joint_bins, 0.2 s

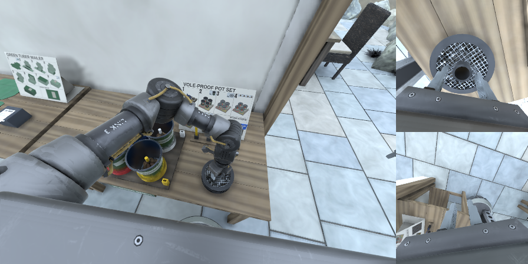R joints 114 9 103 101 69 20 44, 411 -578 341, 0 0 -100, -91 -42 0, 26. L joints 80 -11 -116 88 -65 -9 58, 396 -49 86, 0 0 -100, 75 -66 0, 62. Torso joints 824. Base. Camera 124 11 752, 60 9 -80, 14 -99 0

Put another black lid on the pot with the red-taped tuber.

128 128 128 128 128 128 128 59 125 128 126 125 130 127 125 65 128 128 128 128
